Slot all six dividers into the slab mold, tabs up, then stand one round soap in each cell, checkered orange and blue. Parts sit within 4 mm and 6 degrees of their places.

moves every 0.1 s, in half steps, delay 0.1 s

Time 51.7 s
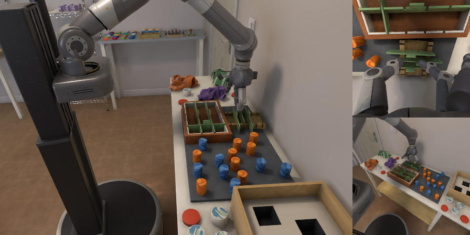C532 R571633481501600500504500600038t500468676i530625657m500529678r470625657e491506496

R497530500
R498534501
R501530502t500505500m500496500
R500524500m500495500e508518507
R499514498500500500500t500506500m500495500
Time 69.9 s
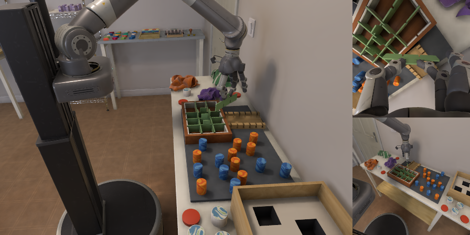C532 R557624492497600497578504562025t500475675i530594676m500523678r470596676e478503515

R440500526498554504500m500486495r500498500
R440502526501554504500
R440502526501552504500e462496536
R438502528499550506500
R437506529501544504500
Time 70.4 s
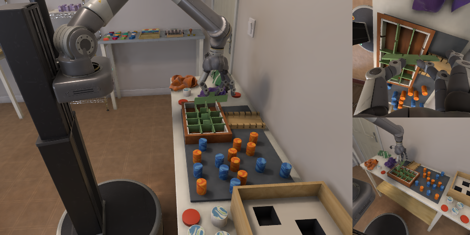C532 R540624500493600500598507516025t500475675i530594676m500523678r470594676e467500525

R454520521500528503500
R473530510
R491524504
hold
hold
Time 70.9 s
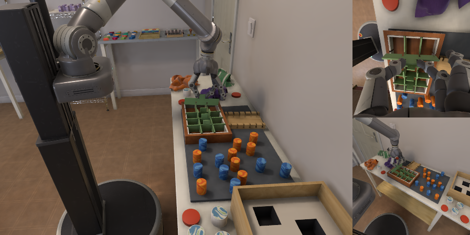C532 R533629503491600500600509503025t500475675i530594676m500523678r470594676e464501529

hold
R498500501501502502500
hold
R500506500
R503514500
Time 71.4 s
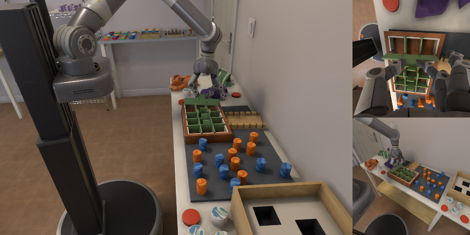C532 R533629503491600501600509503025t500475675i530594676m500523678r470594676e464502529

R504518499
R504520499
R504520499
R504520499
R498520501500500493500e497510512
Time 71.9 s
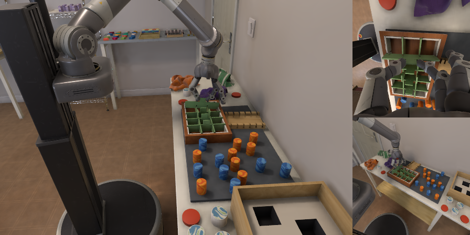C532 R534635503490600501599510503025t500475675i530594676m500523678r470594676e467505529

R493520500501500487500
R493520500501502487500
R494518499500502490500
R497510500
hold
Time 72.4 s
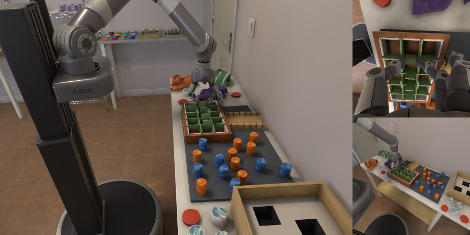C532 R532640503499600501600501502025t500474675i530594676m500523677r470594676e465505531

hold
Rt500505499m500493498
Rt500501500m500499500
Rt500498500m500501500
Rt500497500m500503500
Rt500496500m500504500
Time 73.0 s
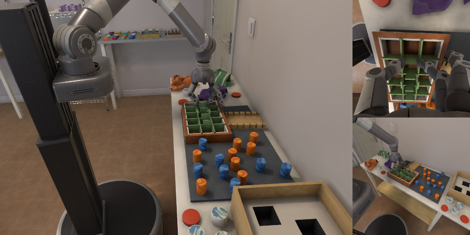C532 R532640503499600501600501502029t500473676i530594676m500524678r470594676e465505531

Ri500502499r500502499
Ri500509496r500509496
Ri500517491m500502500r500519490
Rt500499500i500517490r500517490
R500498500i500516489r500516489
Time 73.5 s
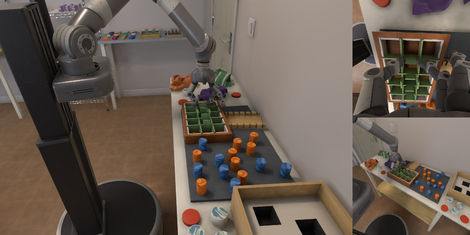C532 R532640503499600501600501502036t500469676i530606671m500528678r470607670e465505531

R500486500i500514490r500513491
R499468498i500511492r500511492
R497460485t500505500i500507494m500495500r500507494
R497466462i500503497
R496478436t500505500r500502498
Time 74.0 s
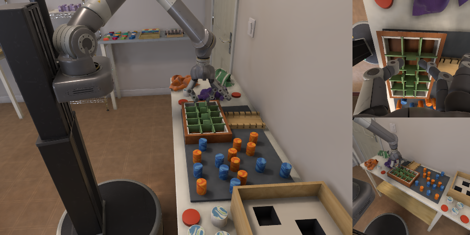C532 R532633501500600501600500502033t500471676i530623659m500527678r470622660e463500529

R495490412500502500500t500505500m500495500e522488469
R494498400500504500500t500503499i500503497m500496499e530492463
R493500399498504501500t500507498i500501499m500489497r500501499e537492456
R493500399498504501500t500502499i500504496m500497499r500503497e536492454
R493500399499504498500t500506498i500502498m500492497r500501499e536494451
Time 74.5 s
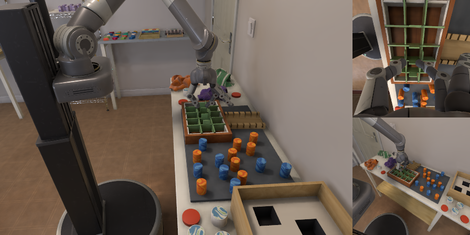C532 R530631476499600501600501499017t500477675i530619662m500518676r470620661e471497517

R492500397499504498500t500500501i500505495m500501501r500504496e535496450
R492500397t500499501i500505496m500504502r500505496e535498447
R493502399498504501500e537502446
R494504400499504498500t500498501e536506444
R495512415499502498500i500504496r500504496
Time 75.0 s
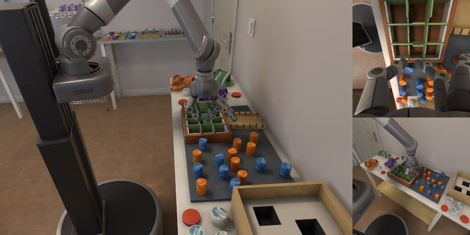C532 R528631447500600501600500496019t500478675i530622660m500520678r470622660e482496501

R494522438
R497520465i500503497
Ri500504496r500504496
R500500500i500503497
Ri500503497
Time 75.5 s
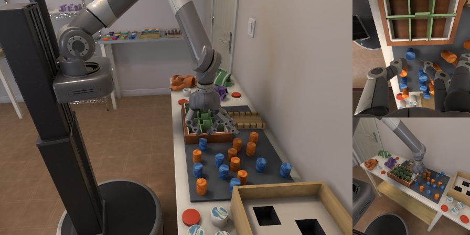C532 R528635435500600500600500495020t500477676i530621660m500520678r470622660e486499495

hold
R500510500i500503497
R500528500
R500534500
R500528500500502500500i500503497
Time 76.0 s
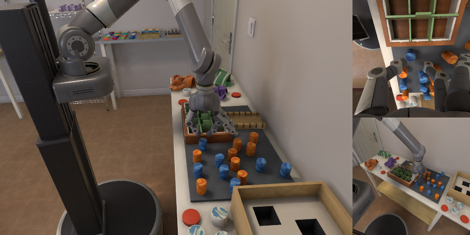C532 R528639435500600500600500495020t500477676i530620661m500520678r470622660e488502494

R497518500
R500508500i500503497
Ri500503497
R500502500i500503497
Rt500504500i500507494m500496500r500503497
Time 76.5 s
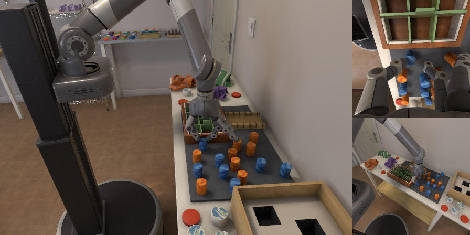C532 R528642435500600500600500494020t500477676i530617663m500520678r470622660e490503494

Rt500505500i500508493
Rt500505500m500495500
Rt500505500m500501500
R500500500t500506500m500501500
Rt500506500
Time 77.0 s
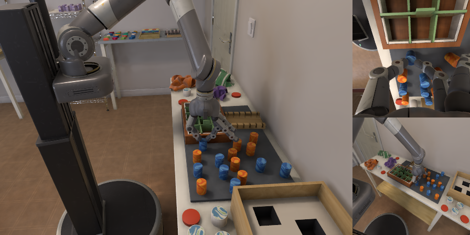C532 R527642435500600500600500494014t500481676i530621660m500519678r470621660e490503494

Rt500506500
Rt500506500
Rt500506500
Rt500505498i500502498m500490497r500503498
Rt500510495i500498501m500481493r500499501
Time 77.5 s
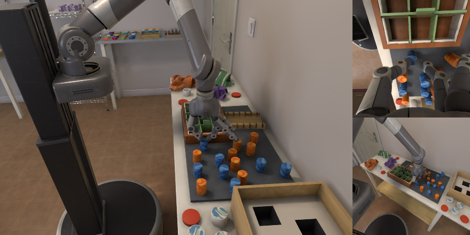C532 R527642435500600500600500494009t500488677i530621660m500520679r470621660e490503494

Rt500514492i500494505m500474489r500494504
Ri500493506r500492506
Ri500494504r500492506
Ri500495504r500492505
Ri500495503r500492505
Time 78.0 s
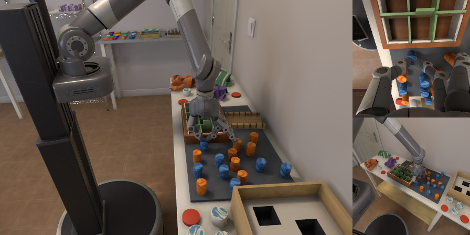C532 R528642435500600500600500494009t500487676i530611668m500519678r470614666e490503494

Ri500494504r500492505
R500500500r500492505
R500482500i500495503r500492505
R500460500500498500500i500497501r500492504e481478511
R498432501500494500500e468462514
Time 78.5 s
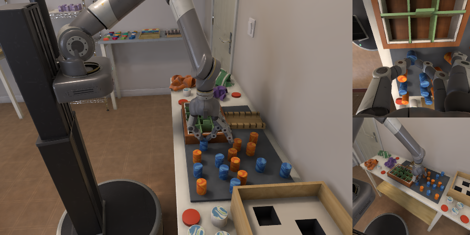C532 R528639435500600500600500495009t500487676i530604672m500519679r470601674e487501495

R499416508500488500500i500498501
R505422534500472500500i500495502r500497501
R507442564498458501500
R511468586500450503500
R513490599500448503500i500496502e465484533
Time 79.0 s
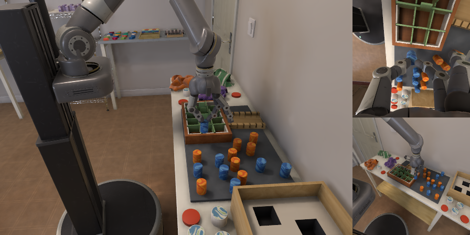C532 R529621445501600500598499520009t500487676i530598675m500519679r470595676e474487499

R514500601500450500500e469490535
R513502602500450500500e471492528
R511500601500450500500e473492524
R511500593500454500500e478496524
R508508576501468502500e488502521
